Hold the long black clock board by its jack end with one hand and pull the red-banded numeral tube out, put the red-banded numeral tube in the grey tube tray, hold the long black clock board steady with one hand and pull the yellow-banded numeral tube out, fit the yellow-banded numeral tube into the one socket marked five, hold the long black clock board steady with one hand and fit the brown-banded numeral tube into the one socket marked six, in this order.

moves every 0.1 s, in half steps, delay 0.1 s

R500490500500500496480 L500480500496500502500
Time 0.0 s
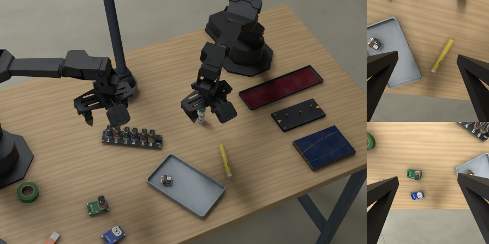C552 R468824504499600500585501553066 L536847529501600502585499553066

R503498510493496490500 L494486502494518508500
R509512524487488483500 L482494507495548520500
R516526541481478477500 L475502511492574531500
R521534551476472473500 L471500514490584535500
R523540551476470473500 L469500514486582537500
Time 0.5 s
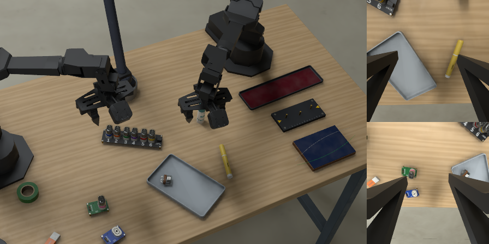C552 R470829509506600492579499561046 L532851530490599504598509520066

R523544549476470473500 L467506512484580537500
R523546547476468473500 L467508512480578537500
R525546547478466473500 L467508512476576537500
R525544547480464473500 L467508512474574538500
R525544547482464473500 L467508512470570538500
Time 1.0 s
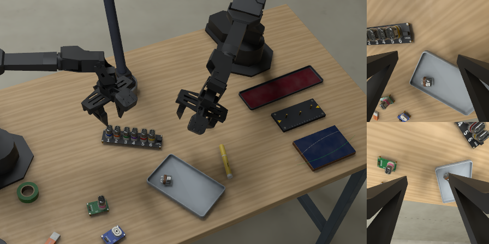C552 R475842519524595481563500577046 L526860532470595507587531461066

R527548547483462475500 L468508510468566538500
R529556548483462477500 L468510508466562536500
R529558548485460479500 L468514508464560534500
R527560549487460481500 L466522508462558534500
R522550541489466485500 L465526510460556532500
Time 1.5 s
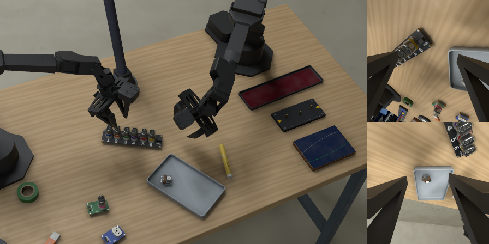C552 R480854529542589480541501591046 L520868535452587508549534420066

R514530527 L463532510460554530500
L468524508467540524500
R504500506500496496500 L478514505481522515500
R504496502
L492496500496502504500
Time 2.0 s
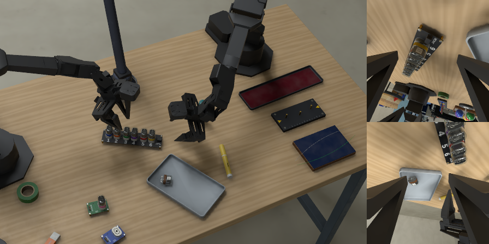C552 R482859532547586482532503595046 L515874537442581506521522405066

hold
hold
R515508509500492498500 L490502499493506510500
R536526526500482498500 L484514497485518523500
R552546539500470498500 L478528499478526533500
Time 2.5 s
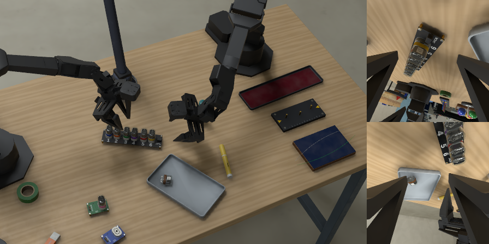C552 R483861534547586483529503596046 L513875537439579506515519403066

R563554547500466496500 L478534499472526538500
R567554548502464494500 L476536501470522538500
R567554546502464492500 L472536502466520536500
R556540537502472492500 L476526501474514530500
R539520522 L486514499483506519500
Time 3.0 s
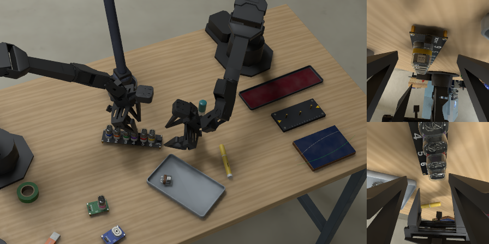C552 R493874542550586494504504600046 L509884538423563505492498400066

R525500511 L494500496
hold
R514486503 L500492494
R514504501 L488500497
R518530499 L470512498496498500500
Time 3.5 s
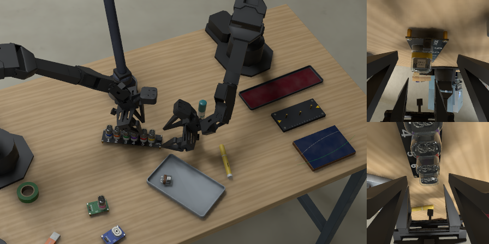C552 R495877544551586496502504600046 L508885538421561504492496400066

R520546497 L458520498
R520546495 L454522501
R516530497500498496500 L466512498
hold
L491492488
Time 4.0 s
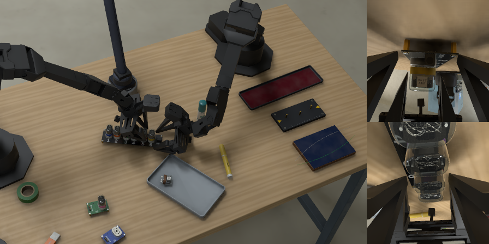C552 R498885543552585496502503600046 L502891539421561504492496400066

R506498500502500498500
R504496500
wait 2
R502488502
R498478504500498496500
R498474506
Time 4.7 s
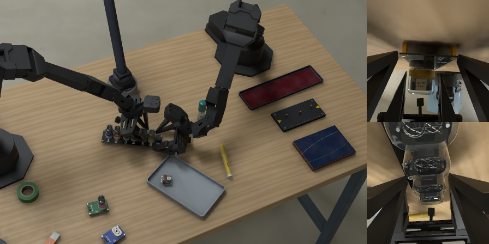C552 R498885543552585497502503600046 L502891539421561503492496400066

R498472506
R502470506502498494500
hold
R504474504502498494461 L495486490496500502460
R506476502 L495482490496500502460
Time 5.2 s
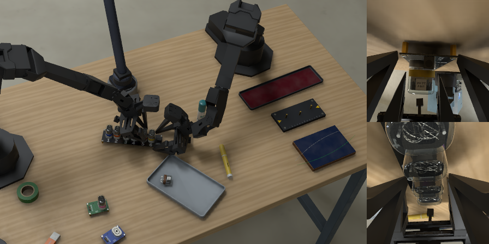C552 R497885544552586496501504600046 L502891539421561503492496400066

R508480502502500494500 L495478490494500502460
R508482500 L495476490494498502460
L495476490496498502490
R508482500502500496464 L495476490496498502490
L495476490494500502490
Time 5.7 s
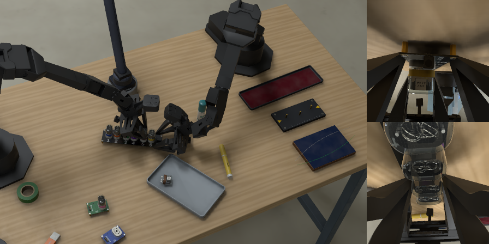C552 R498885544552585496501504600029 L502891539421561503493496400049

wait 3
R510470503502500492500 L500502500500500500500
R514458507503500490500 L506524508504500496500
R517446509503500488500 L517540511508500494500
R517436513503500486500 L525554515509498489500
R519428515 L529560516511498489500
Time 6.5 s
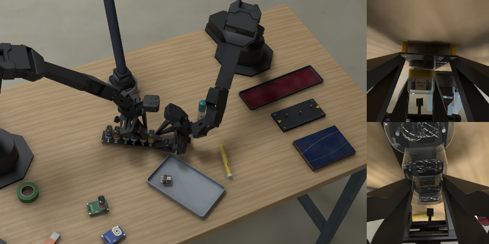C552 R497885543552586496501504600029 L502891539421561503493496400049

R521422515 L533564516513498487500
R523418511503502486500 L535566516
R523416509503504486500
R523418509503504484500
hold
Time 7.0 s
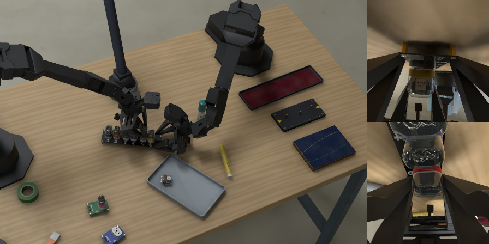C552 R498879544553585495502505600030 L501891539421561503493496400049

hold
hold
hold
hold
hold
R516440493504502492500 L518532507506498494500
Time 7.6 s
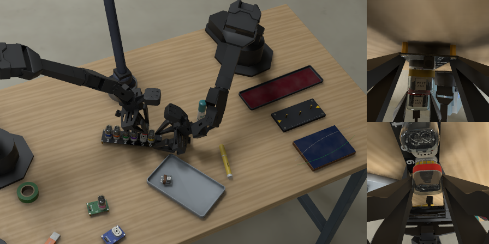C552 R499878544553584494503505600029 L501891539421561503493496400049

R521420477504506492500 L506504500500500498500
R531416440502516492500 L502496498498500500500
R539426402502530492500
R535436366502540492500
R531438344500544492500
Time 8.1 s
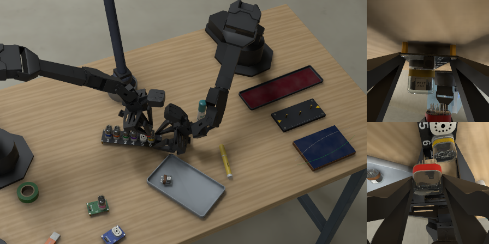C552 R502871532552585488514505599029 L502891539421561503493496400049

R539444342499544490500
R558452355497540490500
R589472381497534490500
R617498405498526492500
R642512428497522490500
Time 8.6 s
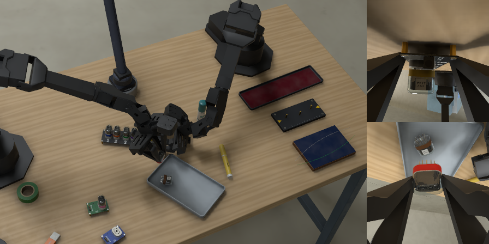C552 R515867504549583473540506591029 L502891539421561503493496400049

R655524439497518488500
R647534444497516488500
R627542443497514488500
R589550451
R554554461500508492500
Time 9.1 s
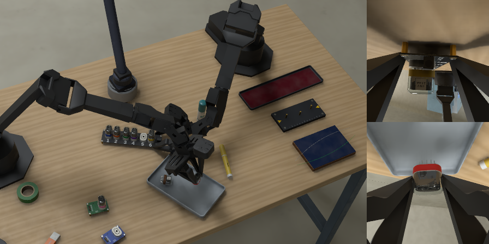C552 R540878493549580467550505586029 L502891539421561503493496400049

R529548478
R518534493
R514512499
hold
hold
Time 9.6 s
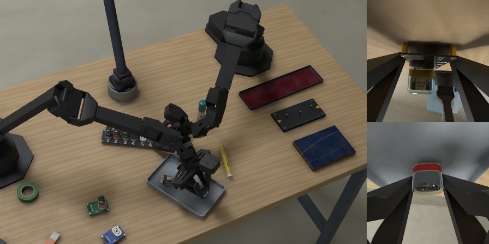C552 R544886491550579466552504585029 L502891539421561503493496400049

hold
R506488504500500498511
R508480504502500496515
R510478503
hold
hold
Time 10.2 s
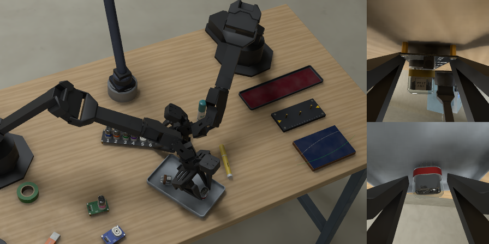C552 R544887491550580467552503585044 L502891539421561503493496400049

hold
hold
R502436506500498494500
R495400514502498492500
R475368525502494492500
R454350539501492490504
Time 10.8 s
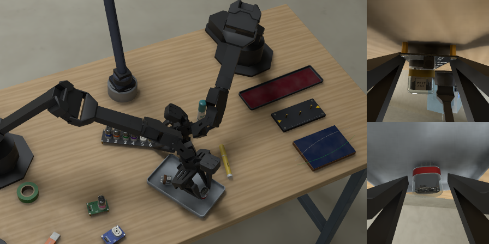C552 R542884492549581467552503586044 L502891539421561503493496400049

R415360551502486492500
R381380557502482494500
R361400564502478496500
R360422570502476494500
R379448591502470496500
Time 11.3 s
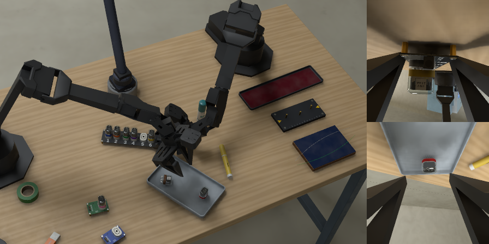C552 R522866501551582474542503591048 L502891539421561503493496400049

R404470618502464496500
R436496648502456496500
R461514666502452498500
R471532662502454500500
R474544644500458502500
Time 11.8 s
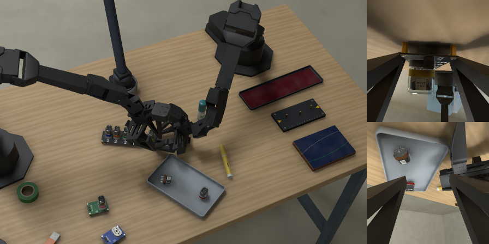C552 R506867527555583489517502599048 L502891539421561503493496400049

R480564601500470504500
R487582559498482506500
R501576524498492504500
R512560503
R514536499
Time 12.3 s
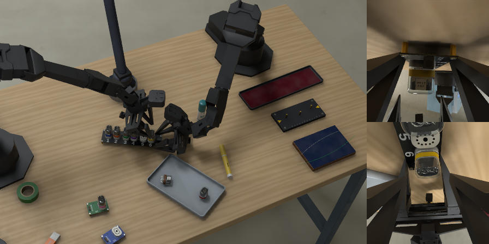C552 R502881543553585497500503600048 L502891539421561503493496400049

hold
hold
hold
R506488500502500496460
R504484502502500496460
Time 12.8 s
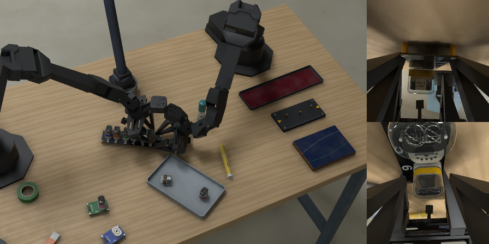C552 R503885543552585497500503600046 L502891539421561503493496400049

R504484502502500496460
R504484502502500496467
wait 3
R508472504502500494500 L504512504502500498500
R512460505503500490500 L511528509506500496500
R515446509503498488500 L519544513508500492500
R517434511503498486500 L527558515509498489500
R517424513503500486500 L531564516511498489500
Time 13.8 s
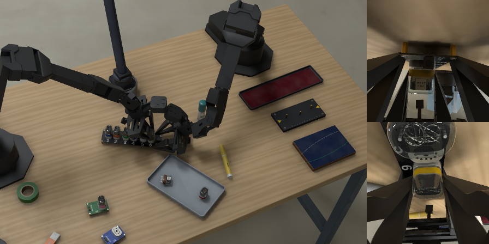C552 R503885543552585497500503600029 L501891539420560503493496400049

R517416515 L533568518511498487500
R519410515501502486500 L535570518
R521408515
R521410515503502484500
hold
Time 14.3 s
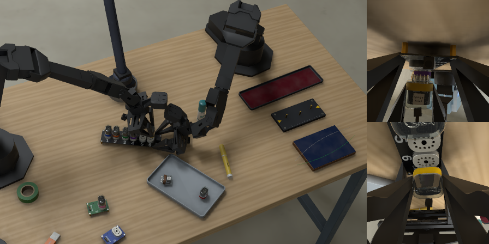C552 R504878544554584496500504600029 L501891539420560503493496400049

hold
hold
R496462492505502488500 L521542511508500492500
R481468483507502488500 L506520506504500496500
R469490486508500492500 L504516506502500498500
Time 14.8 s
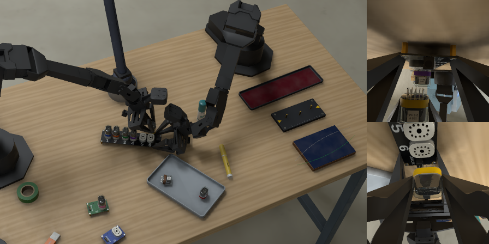C552 R502877544555584497501503600029 L501891539420560503493496400049

R470514494504498500500 L502514506
R480514503
hold
hold
hold
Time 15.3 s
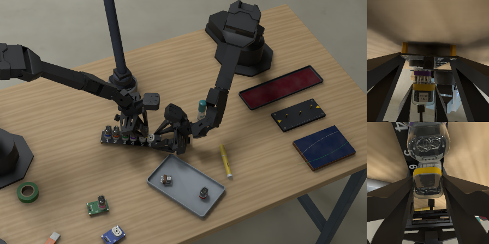C552 R498881543553584498501502600029 L501891539420560503494496400049

R496498506500498500500
R492506508498496502500
R490508509
R492510506498498502500
R496508502
R498510500500500502500
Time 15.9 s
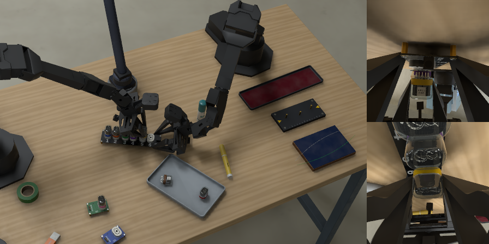C552 R497883543552585498499503600029 L501891539420559503494496400049

hold
L502514506
hold
hold
R494516500500500500500
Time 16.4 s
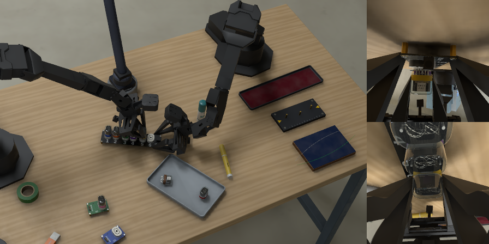C552 R496884543552586498499503600029 L501891539420559502494496400049

R488530501498498500500
R482542497496500504500
R478550495496500508500
R471558492495500514500
R465566490495500518500
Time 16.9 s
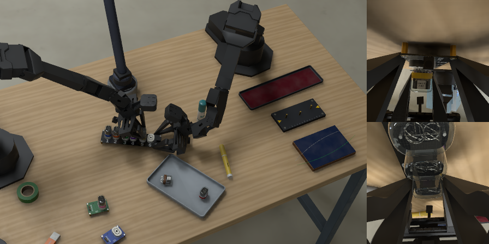C552 R496885544554584498498503600029 L501891539420559502494496400049

R461570488493502520500
R457572486493502522500
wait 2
R467552490495502516500 L500506502500500498500
R480532493497500510500 L498498498
R492508496498500502500 L498490494498500500500
R502490500500500498517 L498482492496498502517
R504486502502500496500 L495482490
R504484502
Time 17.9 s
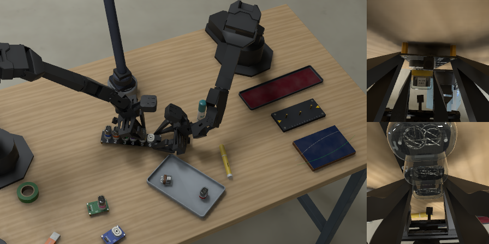C552 R496885544554584498499504600040 L501891539420560502494496400061

hold
hold
hold
R484482497502500506520 L511444489
R462482494503502516500 L527410484498496502482
R449490491503502522500 L535388476510488503500
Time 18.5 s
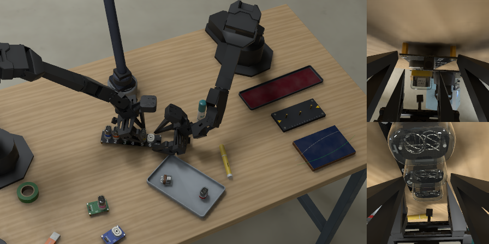C552 R494886543550587498497504600060 L502889539420560503495498400063

R452498493503504522500 L534390464522476503500
R458514494503504520500 L524426459544464500500
R464522494503504518500 L514458459560456495500
R476518495503502512500 L508472458570450494500
L508486458574446492500
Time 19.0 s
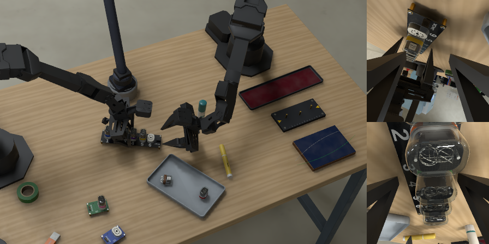C552 R485890542536593498499502600066 L508879533421561504521533408048

L508486458574444490500
L510482455572444490500
L508480456572444490500
L508480456569442488500
L508478456567442488500
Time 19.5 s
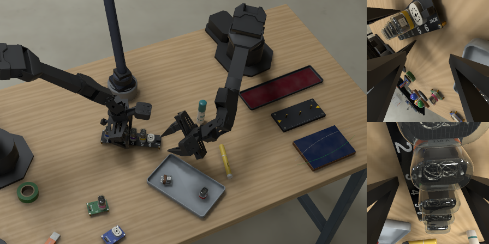C552 R484891542535594498499502600066 L510879526424564506556571457048

L506478456567440486500
L506476456565440486500
L508478456565438486500
L508478456563436486500
L509478453561434485500
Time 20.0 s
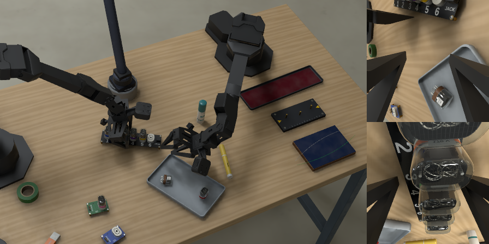C552 R484891542535594498499502600066 L511878518428569507568569526048

L509478451561434485500
L507478454559432485500
L507480454557432485500
L507480454555430485500
L509480453553430485500
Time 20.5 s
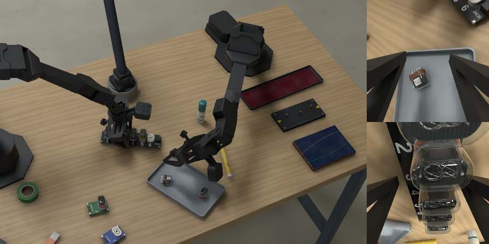C552 R484891542535594498499502600066 L513877510433574506546534582048

L509480453549430487500
L513490449537442490500
L515498447526458493500
L514500457512476497500
hold
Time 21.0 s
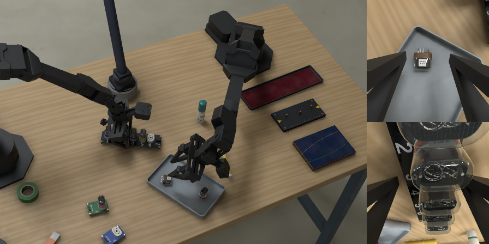C552 R484891542535594498499502600066 L515879502438578503511504599048

hold
hold
L484508495496502500500
L474534497496504498500
L468550502498504498500
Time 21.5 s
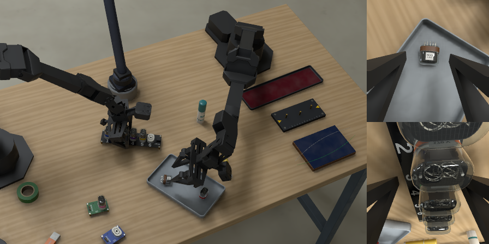C552 R484891542535594498499502600066 L515883500438579503510503599048

L468542504
L478520501
L490506499
L498496496498500502500
hold
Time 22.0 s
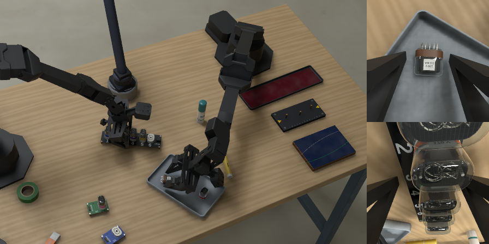C552 R484891542535594498499502600066 L511890501439579504511503599048

hold
R504490500500500498460 L496474492494500502460
R506484502502500496460 L495466490494500502460
R508482502502500496460 L495466490494500504460
R508482502502500494460 L495468490494500502462
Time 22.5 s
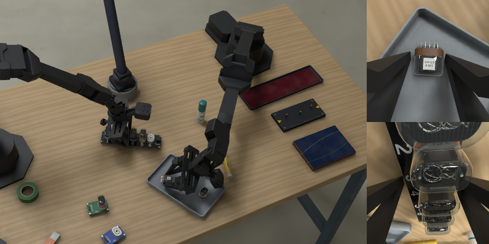C552 R484891542535594498499502600050 L511890501439579504511503599030

R508482502502500494490
R508482502502500494490
R508482502502500494490
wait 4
R498496498500500500500 L496432494494500502500
R490508497500500502500 L496392494492502504500
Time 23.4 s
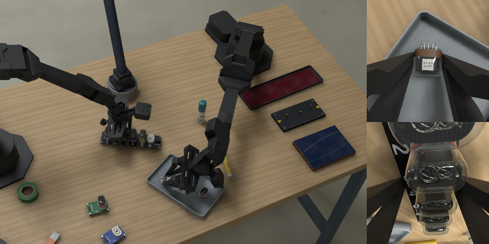C552 R484891542535594498499502600049 L511889501439579504511504599029

R490510495498500504500 L494374500486512507500
L490382509478526509500
L489408521465542512500
L487424527453556517500
L486428533441566519500
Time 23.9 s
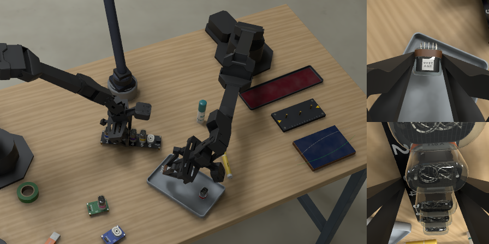C552 R484891542535594498499502600049 L510878504437577508531516594029

L484434537437568522500
L484444541437568522500
L484450543435566524500
L484450543433564524500
L486450541431562522500
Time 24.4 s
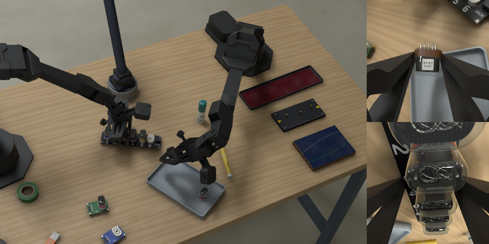C552 R484891542535594498499502600049 L508876512431572510565554553029

L488452539429560522500
L488450537427558522500
L488452537425558520500
L488454539423556520500
L486456539421556518500
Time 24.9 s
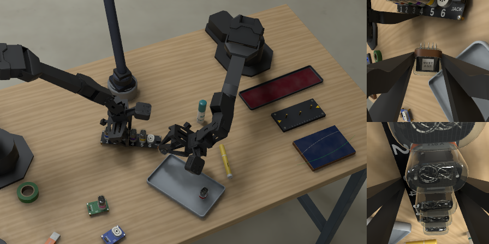C552 R484891542535594498499502600049 L507875521427568509567574489029

L486458539421554516500
L486458539421554516500
L488458539419554515500
L488458541419554513500
L488460541416552511500
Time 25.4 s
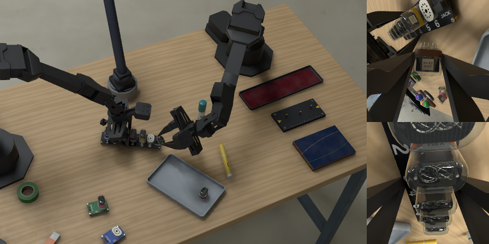C552 R484891542535594498499502600049 L506875529424565504543555429029

L486460541416552511500
R490510495 L488462541416552509500
L488464539418550507500
L488470533424546504500
L485488525442536503500
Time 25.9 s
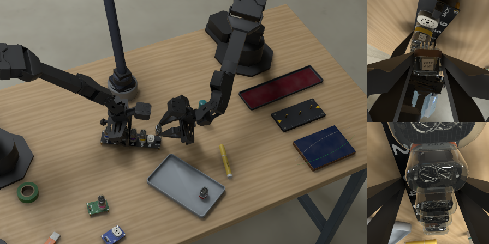C552 R484891542535594498499502600049 L504874538422563499506506400029

L483508515464524502500
L480516505484514501500
L478520499496508500500
L482518497
hold
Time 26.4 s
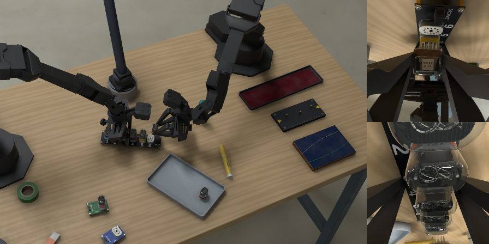C552 R484891542535594498499502600049 L501880541423564501494494400029

hold
hold
L485496487496502502500
L477508483
L477510485498502502500
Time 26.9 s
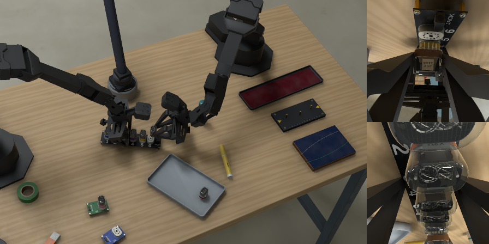C552 R484891542535594498499502600049 L500882540423564502493494400029

L483504491
L492498492498500502500
L498498492500500500500
hold
hold
